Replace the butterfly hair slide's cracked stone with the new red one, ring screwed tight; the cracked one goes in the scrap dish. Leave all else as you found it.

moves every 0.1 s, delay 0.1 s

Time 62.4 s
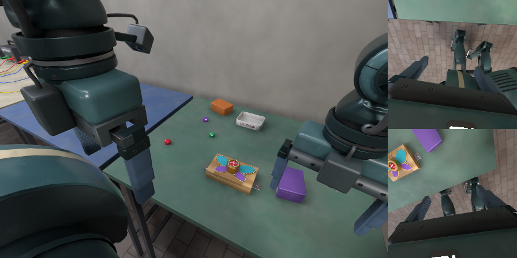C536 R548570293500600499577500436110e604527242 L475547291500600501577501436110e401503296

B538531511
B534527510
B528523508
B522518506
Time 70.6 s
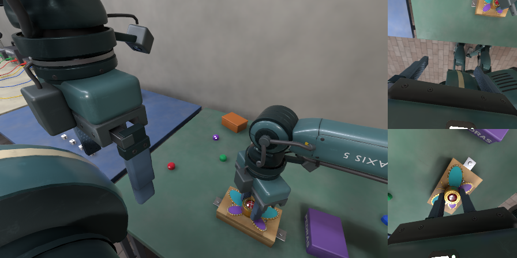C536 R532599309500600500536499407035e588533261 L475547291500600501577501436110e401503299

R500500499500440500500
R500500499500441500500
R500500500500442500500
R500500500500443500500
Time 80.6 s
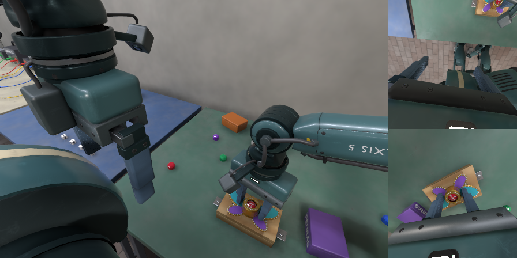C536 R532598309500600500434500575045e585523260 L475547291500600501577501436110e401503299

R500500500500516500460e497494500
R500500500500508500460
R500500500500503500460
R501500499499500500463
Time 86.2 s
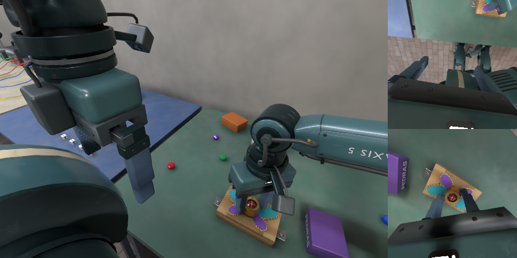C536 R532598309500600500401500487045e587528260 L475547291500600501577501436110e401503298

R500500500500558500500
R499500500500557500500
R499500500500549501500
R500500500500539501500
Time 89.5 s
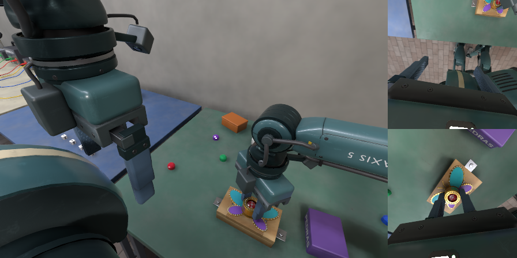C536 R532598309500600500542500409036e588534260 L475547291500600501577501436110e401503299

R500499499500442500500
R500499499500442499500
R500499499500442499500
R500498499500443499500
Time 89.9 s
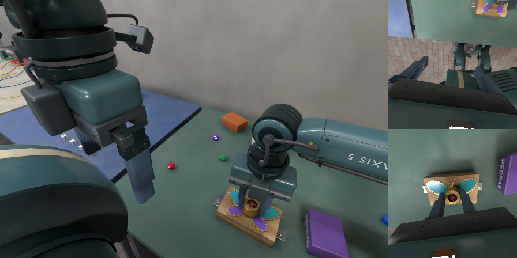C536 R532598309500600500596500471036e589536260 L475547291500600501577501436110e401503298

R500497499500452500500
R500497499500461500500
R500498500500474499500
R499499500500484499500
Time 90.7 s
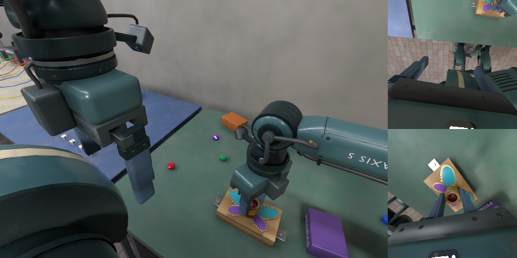C536 R532597309500600500584500554036e589537260 L475547291500600501577501436110e401503299

hold
R500493500
R501484500
R505474498500502500500
R511470496500505500500
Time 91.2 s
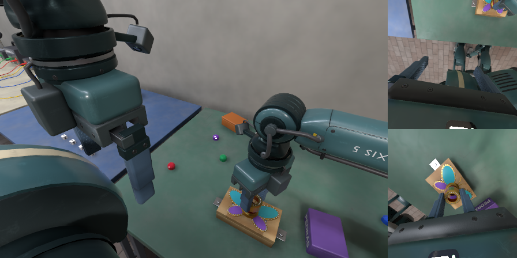C536 R532592309500600500584500554036e589535260 L475547291500600501577501436110e401503299

R526472490500508500500
R541479484499510500500
R552487479499511500500e537491465
R556495477500511500500
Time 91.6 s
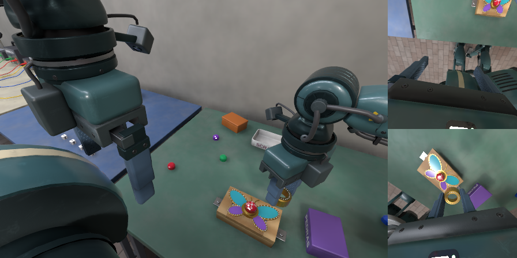C536 R545582304499600500590500543036e597530253 L475547291500600501577501436110e401503299

R559499476500511500500
R559500477499511500500
R558500477499511499500
R556500478500511499500
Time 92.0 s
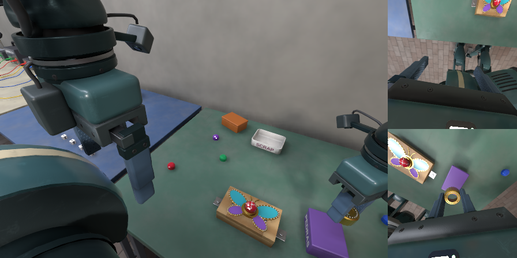C536 R570581294499600500596501528036e612530236 L475547291500600501577501436110e401503299

R550500480500509499500
R541500484499507500500
R529500488499505500500e507499479
R518500493500503500500
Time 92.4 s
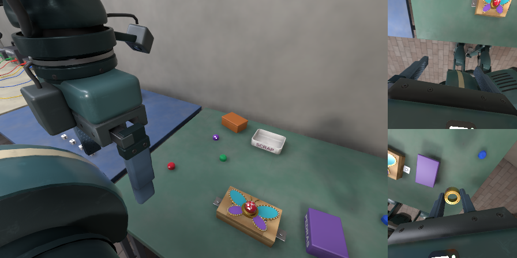C536 R589581286499600499599501516036e620532220 L475547291500600501577501436110e401503299

R509500497
hold
R500500500
hold
hold
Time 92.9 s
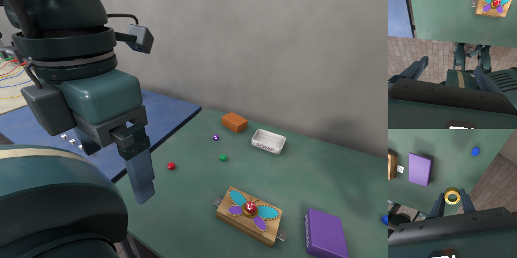C536 R593581285500600500599500514036e621532216 L475547291500600501577501436110e401503299

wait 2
L500500501500499499500
L501500503499498498500
L501499505498497496500
L502499507497496495500e494513504
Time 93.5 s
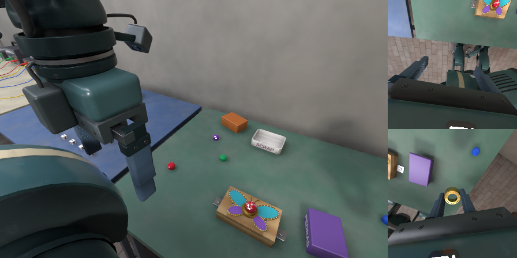C536 R593581285500600500599500514036e621532216 L475547292502600500578499438110e400504299

L502500509497495494500e493515503
L503500510497495492500e492521506
L504500512495494491500e493526510
L505501514494494491500e495528513
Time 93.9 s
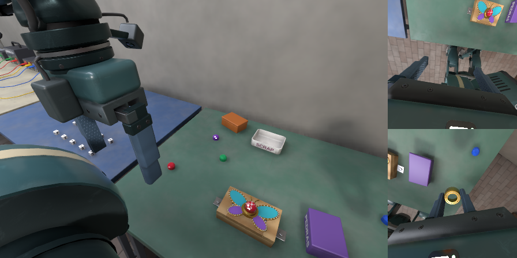C536 R593581285500600500599500514036e621532216 L476547296512599496582487444110e397511301

L507503515494494491500e496530515
L509504515493494491500e498532517
L511506515492495491500e503534520
L513508515492496492500e507535522
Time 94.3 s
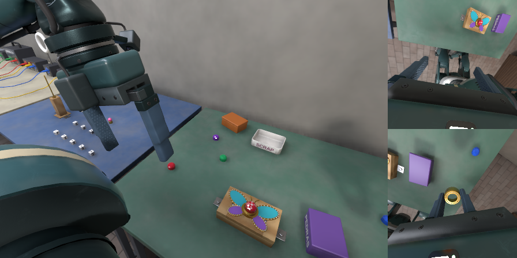C536 R593581285500600500599500514036e621532216 L479549303526596487584471454110e396524308

L516509514492497493500e513533525
L519510512492498495500e517531527
L523511510492500496500e523529528
Re499499500 L526513508493501498500e528525529
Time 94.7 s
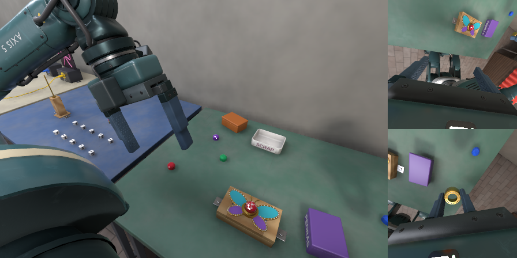C536 R593581285500600500599500514036e621531216 L486552308536590477582458461110e400538318

L529513505495502500500e532519530
L532513502497503502500e536513530
L533515499498504504500e540508528
L532515497500504505500e542504525
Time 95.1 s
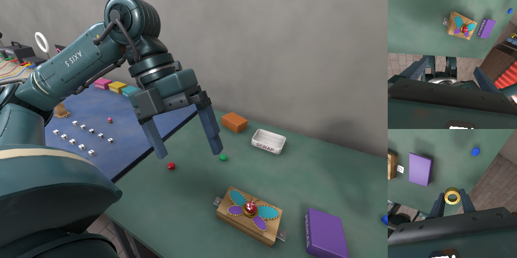C536 R593581285500600500599500514036e621531216 L499558310534589469581455462110e414547331

L531514495502504506500e541498522
L529514494504504507500e541494519
L527515494506504507500e540489515
Re500499500 L525515494507504508500e539485512
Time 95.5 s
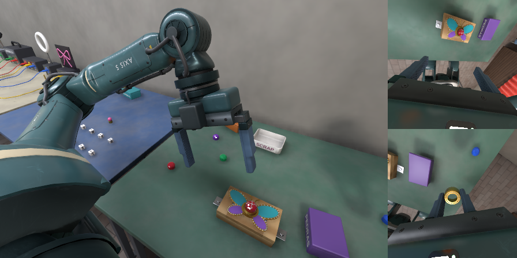C536 R593581285500600500599500514036e621531216 L512564308523593470582465455110e432546340

L522514495509503508500e536482509
L518513497510502507500e532483506
L515512498510502507500e531482503
L513511499510502506500e527481501
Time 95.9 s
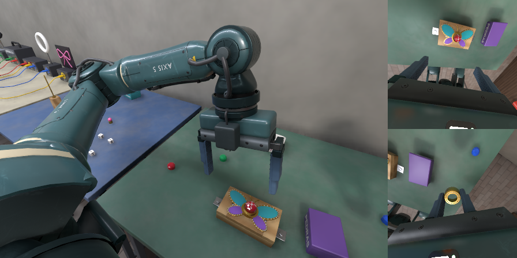C536 R593581285500600500599500514036e621531216 L521571306511598481583481448110e448540345

L511510501510501506500e524482500
L509508502509501505500e520484499
L506507502507501504500e516487498
L504505502506501502500e511491498
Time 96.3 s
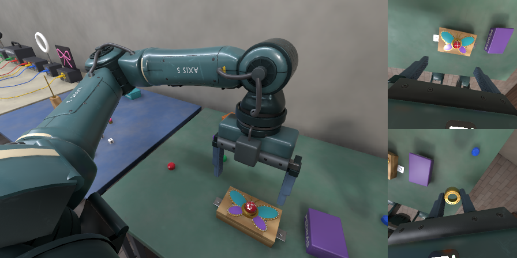C536 R593581285500600500599500514036e621531216 L525575307502600495583495445110e459532345

L503502502504500501500e506494499
L502501501502500501500e504495499
hold
hold
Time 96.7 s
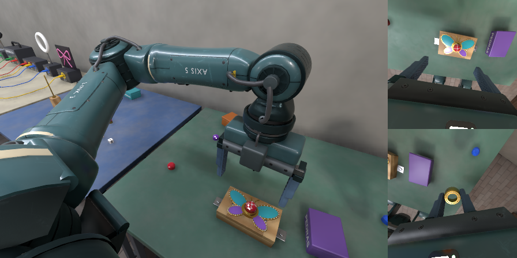C536 R593581285500600500599500514036e621531216 L527576307500600500583500444110e462529344

hold
hold
L506506502500500500460
L513514503500500500460
L514524504500500500460
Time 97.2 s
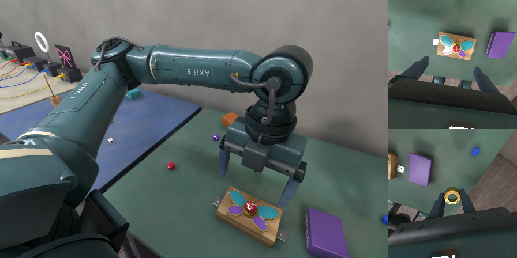C536 R593581285500600500599500514036e621531216 L528577308500600500583500444102e463529344

L511529503500500500460
L505526501500500500460
L502518500501500500466
L500509500
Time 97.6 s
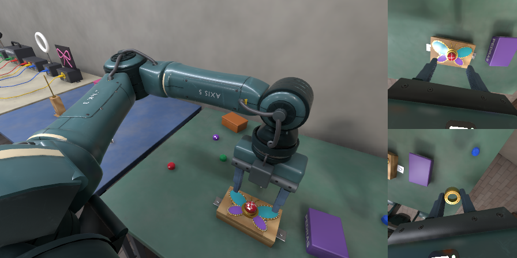C536 R593581285500600500599500514036e621531216 L532588309499600500583500444066e467535345

L500504500
hold
hold
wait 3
L500509503500500499491
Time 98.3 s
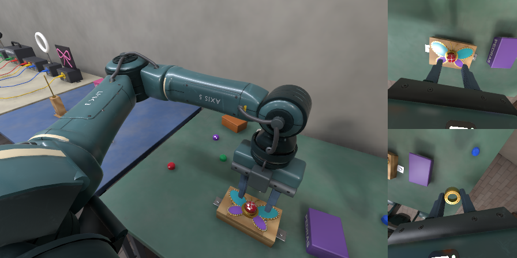C536 R593581285500600500599500514036e621531216 L532590309500600501583501444046e467536345

L499518505
L499520504499500500500
L500515502
L500509500
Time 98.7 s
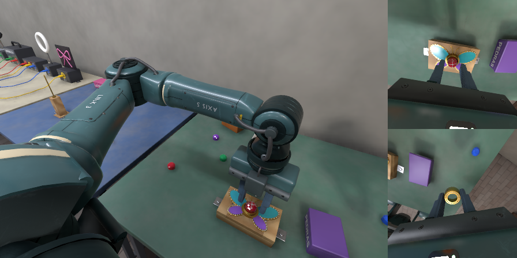C536 R593581285500600500599500514036e621531216 L532595310500600500583500444037e466539345

L500503500
hold
L500499500500500500463
L500500500
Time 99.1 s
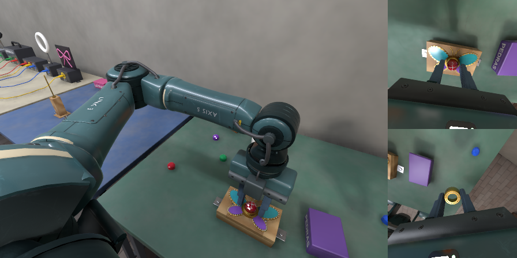C536 R593581285500600500599500514036e621531216 L532598310500600500583500444037e466541345

hold
hold
hold
hold
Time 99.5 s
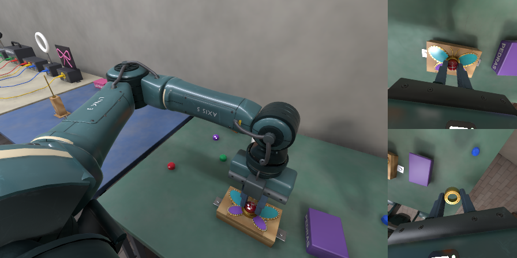C536 R593581285500600500599500514036e621531216 L532598310500600500583500444022e466540345

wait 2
L501492501
L502484505
L508482515
L514485528501500500500
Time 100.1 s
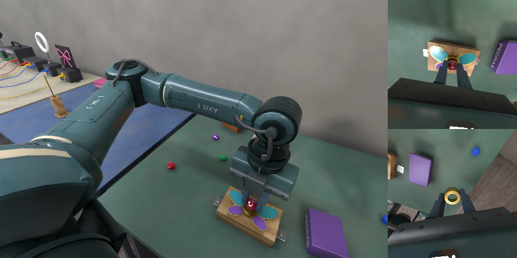C536 R593581285500600500599500514036e621531216 L532594311500600500583500444022e466539345

L522490541501499499500e504493499
L526496550502499498500
L528499555
L529500555502500499500
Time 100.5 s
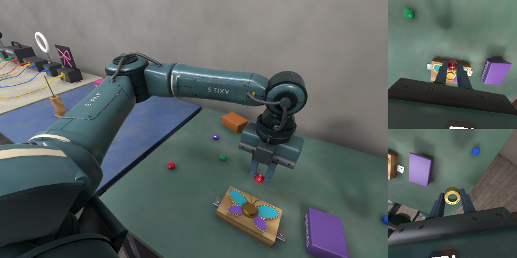C536 R593581285500600500599500514036e621531216 L540590327501600501584500445022e467537345

L529500555502499498500
L529500556502499498500
L529500556502499498500
L528500553503500498500
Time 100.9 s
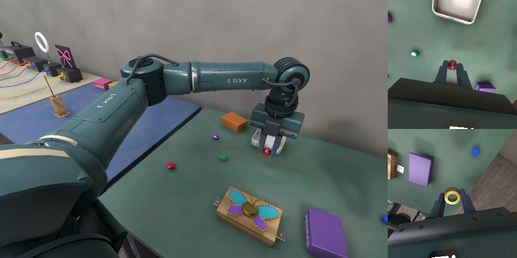C536 R593581285500600500599500514036e621531216 L551590351502600503584500446022e476538344

L525502546
L520505538502500499500
L514508525
L507509514
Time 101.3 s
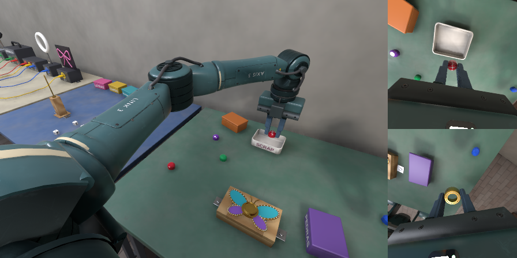C536 R593581285500600500599500514036e621531216 L561591370503600504584499446022e490539339

L504506506
L502503503
hold
hold
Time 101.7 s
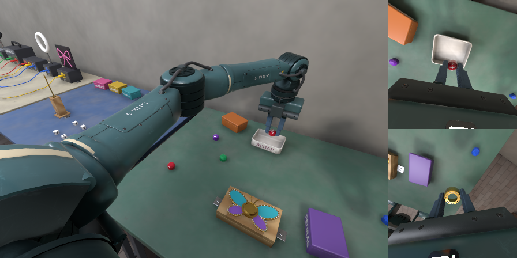C536 R593581285500600500599500514036e621531216 L563593374504600505584500446022e495540337

hold
hold
hold
L500500499
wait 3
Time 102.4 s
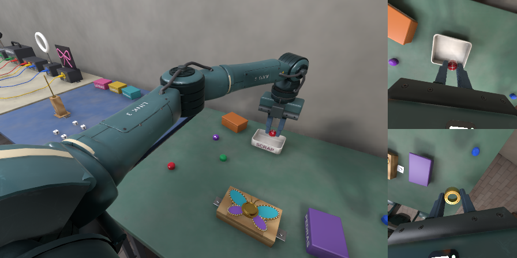C536 R593581285500600500599500514036e621531216 L563593374504600505584500446022e494540337

L497506502
L495513504
L496520503
L498524502501499499500
L500521501
